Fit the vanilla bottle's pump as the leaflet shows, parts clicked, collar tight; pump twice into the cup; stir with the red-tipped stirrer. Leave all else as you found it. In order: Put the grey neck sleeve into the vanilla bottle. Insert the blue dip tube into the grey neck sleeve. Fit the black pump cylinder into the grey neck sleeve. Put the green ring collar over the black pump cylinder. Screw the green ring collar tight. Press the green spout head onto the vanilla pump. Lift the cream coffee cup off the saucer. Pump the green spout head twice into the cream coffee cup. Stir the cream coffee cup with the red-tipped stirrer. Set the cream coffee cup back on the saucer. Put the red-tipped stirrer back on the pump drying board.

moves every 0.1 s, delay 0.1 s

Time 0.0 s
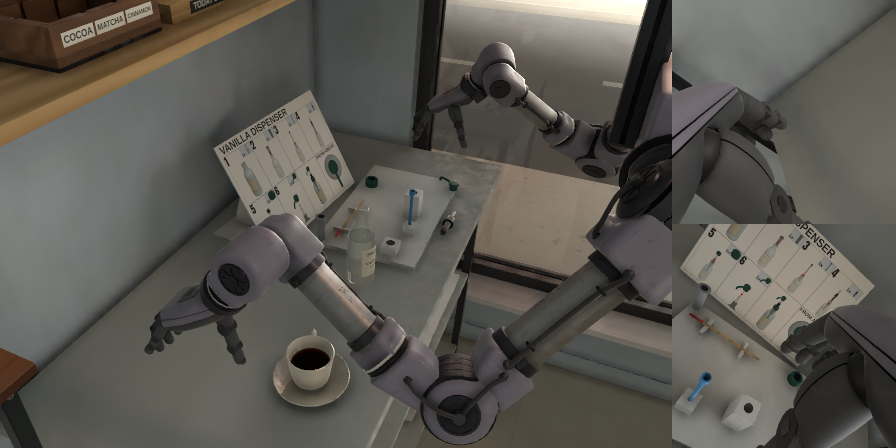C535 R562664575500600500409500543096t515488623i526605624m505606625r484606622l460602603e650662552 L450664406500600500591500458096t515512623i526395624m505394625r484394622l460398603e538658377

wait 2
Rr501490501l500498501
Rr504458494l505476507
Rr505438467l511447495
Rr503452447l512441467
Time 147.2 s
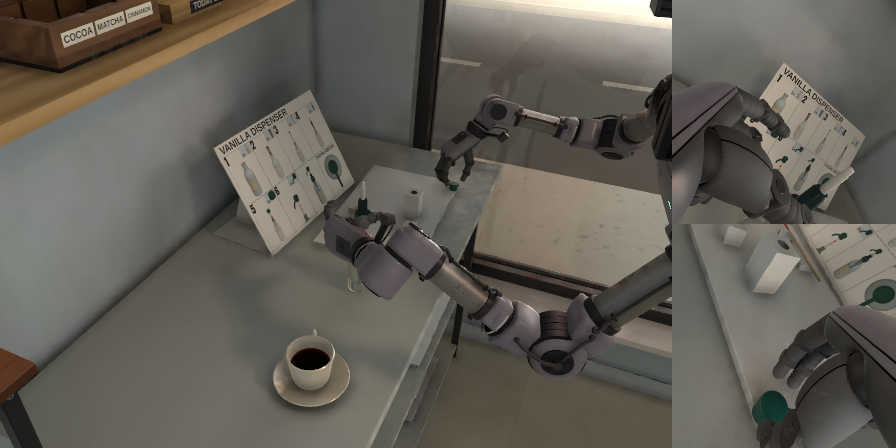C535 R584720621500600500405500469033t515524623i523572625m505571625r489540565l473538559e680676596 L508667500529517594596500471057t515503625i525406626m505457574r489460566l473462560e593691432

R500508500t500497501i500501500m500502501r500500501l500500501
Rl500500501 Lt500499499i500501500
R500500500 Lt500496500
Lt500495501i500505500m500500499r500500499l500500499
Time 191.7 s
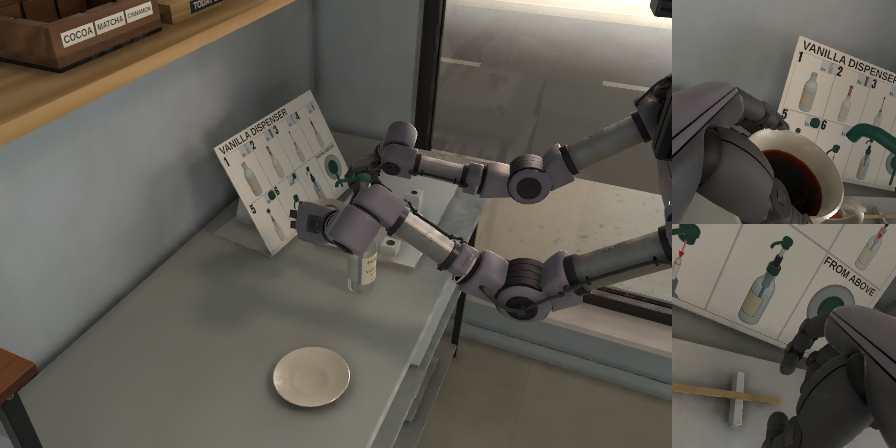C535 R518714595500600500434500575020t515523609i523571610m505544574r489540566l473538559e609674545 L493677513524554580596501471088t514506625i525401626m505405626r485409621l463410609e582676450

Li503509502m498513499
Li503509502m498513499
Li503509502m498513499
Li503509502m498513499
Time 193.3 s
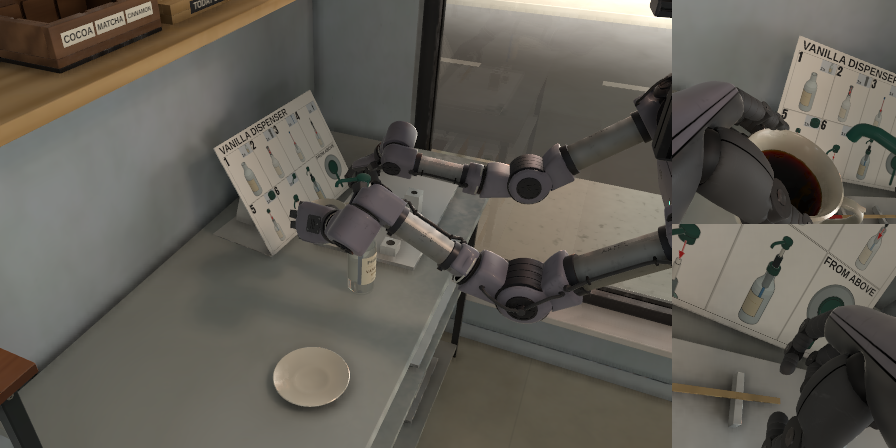C535 R518714595500600500434500575020t515523609i523571610m505544574r489540566l473538559e609674545 L493677513524554580596501471088t515506625i525400626m505405626r485409621l463410609e582676450

Li504510502m498513499
Li504510502m498513499
R500501501i500498500 Li504510502m498513499
R497507503t500504500i499495500 Li504509502m498513499
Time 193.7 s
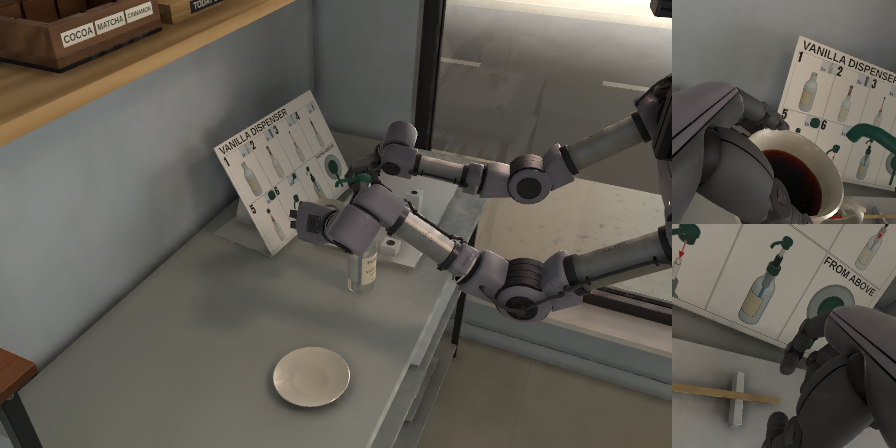C535 R518714595500600500434500575020t515523609i523571610m505544574r489540566l473538559e609674545 L493677513524554580596501471088t515506625i525400626m505405626r485409621l463410609e582676450

R495515506 Li504509502m498513499
R494518506i499495500 Li504509502m498513499
R496517504t500502500i500496500 Li504510502m498513499
R498515502 Li504510502m498513499
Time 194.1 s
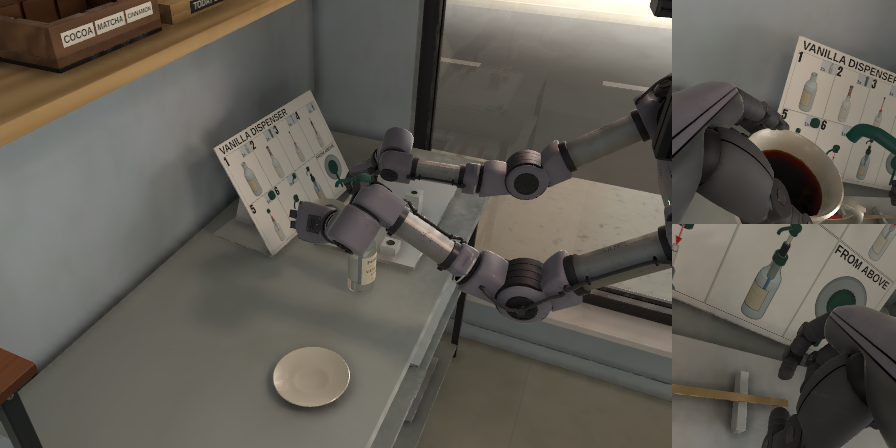C535 R516721597500600500434500575012t515527609i522564610m505544574r489540566l473538559e607672546 L493677513524554580596501471088t515506625i525400626m505405626r485409621l463410609e582676450

R500513500t500502500 Li504510502m498513499
R500508500t500503500 Li504509502m498513499
Rt500501499i500497499 Li504509502m498513499
Ri500499500 Lt501484503i504509502m498513499
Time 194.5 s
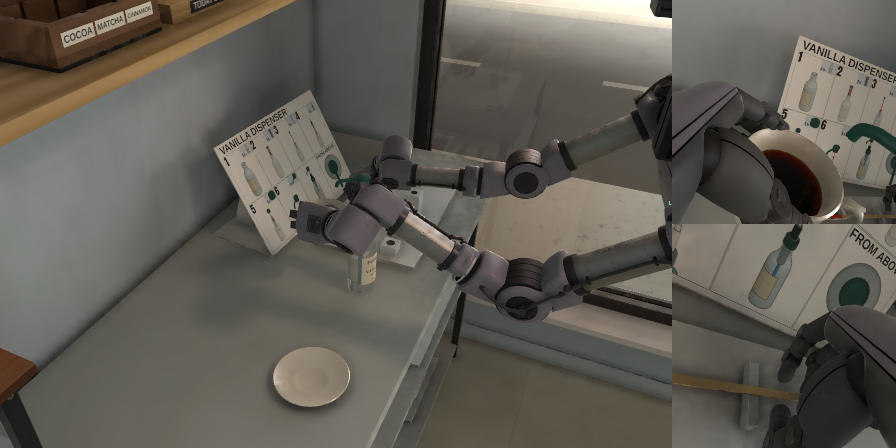C535 R516725597500600500434500575009t516529609i522562609m505544574r489540566l473538559e607672547 L494677513524554580596501471088t515506625i525400626m505405626r485409621l463410609e582676450

R500500500t500501500 Li504510502m498513499
Ri500501500 Li504510502m498513499
R500500500i500501500 Li504509502m498513499
Rt500502500i500498500 Li504509502m498513499
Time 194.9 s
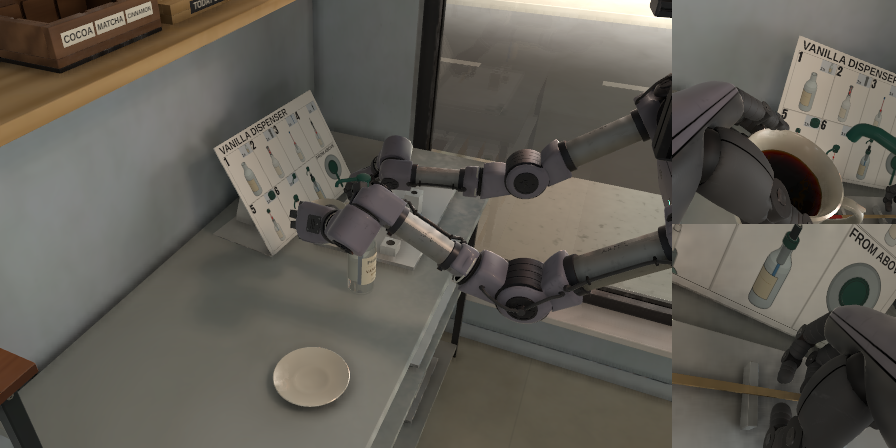C535 R517725597500600500434500575008t516530609i522562609m505544574r489540566l473538559e607672547 L494677513524554580596501471088t514506625i525400626m505405626r485409621l463410609e582676450

Rt500505500i500495500 Li504509502m498513499
Li504510502m498513499
Rt500504500i500495500 Li504510502m498513499
Rt500503500i500495500 Li504509502m498513499
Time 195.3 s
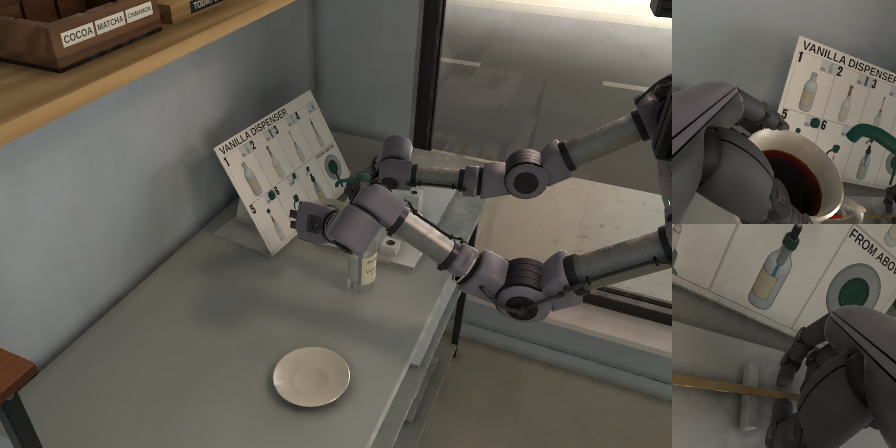C535 R516725597500600500434500575000t516535609i522557610m505544574r489540566l473538559e607672547 L493677513524554580596501471088t514506625i525400626m505405626r485409621l463410609e582676450

Rt500503500i500495500 Li504509502m498513499
Rt500503500i500495500 Li504509502m498513499
Rt500504500 Li504510502m498513499
Rt500501499i500499499 Li504510502m498513499
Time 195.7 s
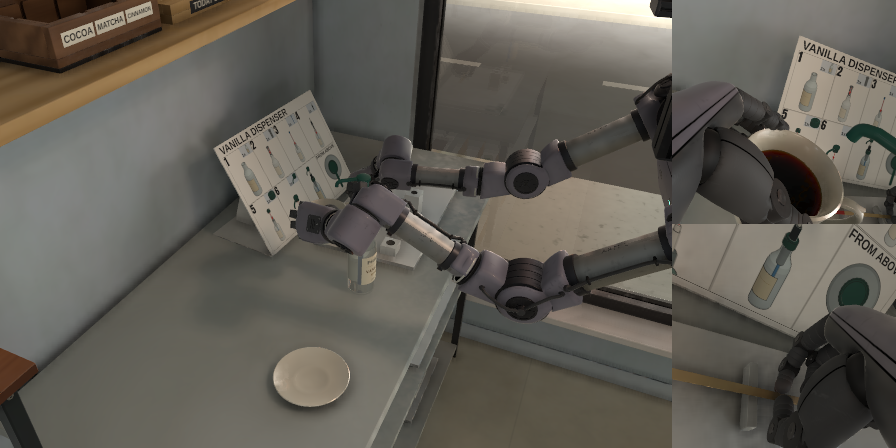C535 R516725597500600500434500575000t515537610i521552610m505544574r489540566l473538559e607672547 L493677513524554580596501471088t514506625i525400626m505405626r485409621l463410609e582676450

Rt501503497i500497497m500500498r500500498l500500499 Li504509502m498513499
Rt501504496m500500497r500500497l500500497 Li504509502m498513499
R499496500t501505497i500497498m500500497r500500497 Li504509502m498513499
R499492500i500497500m500500497r500500497l500500498 Li504510502m498513499
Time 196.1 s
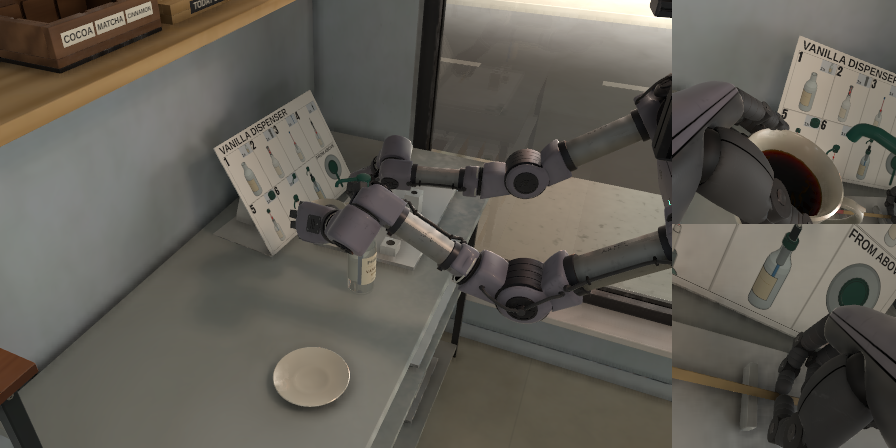C535 R516724597500600500434500575000t515537609i521551608m505544571r489540563l473538557e607672547 L493677513524554580596501471088t514506625i525400626m505405626r485409621l463410609e582676450

R499489500m500500497r500500497l500500498 Li504510502m498513499
R500488500m500500497r500500497l500500498 Li504510502m498513499
R500485500 Li504509502m498513499
R500482500m500500497r500501498l500501498 Li504509502m498513499
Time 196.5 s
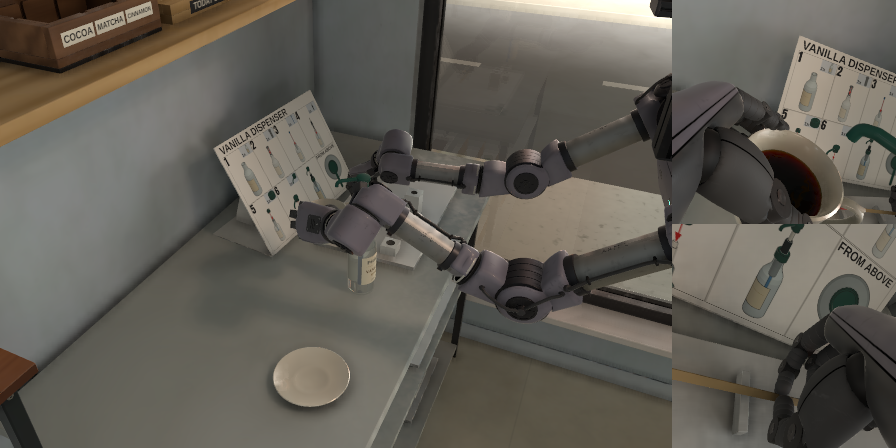C535 R516719597500600500434500575000t515537609i521550609m505544568r489540560l473538555e607672546 L493677513524554580596501471088t514506625i525400626m505405626r485409621l463410609e582676450

R499478500 Li504509502m498513499
R499477500 Li504510502m498513499
R499485500m500501499r500501499l500501499 Li504510502m498513499
R500495500 Li504510502m498513499
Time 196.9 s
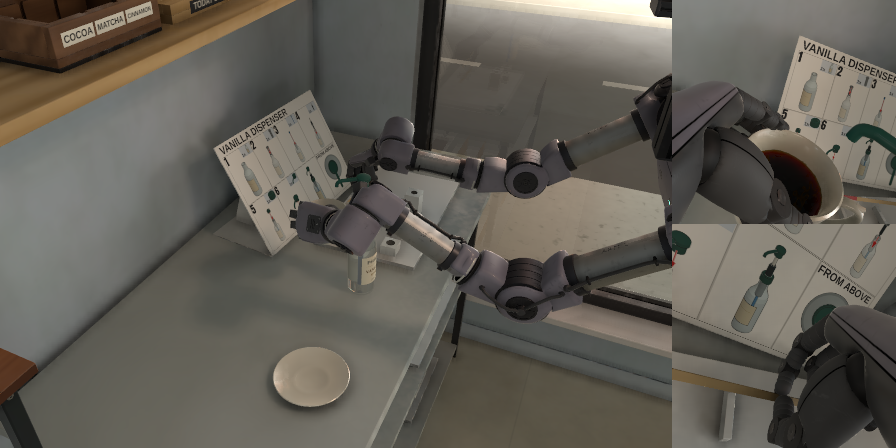C535 R516711597500600500434500575000t515537609i521550609m505544565r488542558l473539553e607671546 L493676513524554580596501471088t514506625i525400626m505405626r485409621l463410609e582676450

Li504509502m498513499
Li504509502m498513499
Li504509502m498513499
Li504510502m498513499
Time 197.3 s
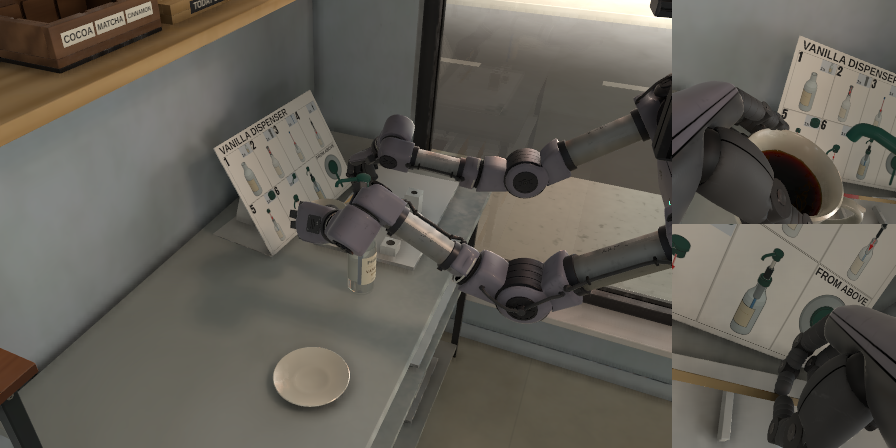C535 R516711597500600500434500575000t515537609i521550609m505545565r488542558l472539553e607671546 L493677513524554580596501471088t515506625i525400626m505405626r485409621l463410609e582676450

Li504510502m498513499
Li504510502m498513499
Li505509502m498513499
Li505509502m498513499
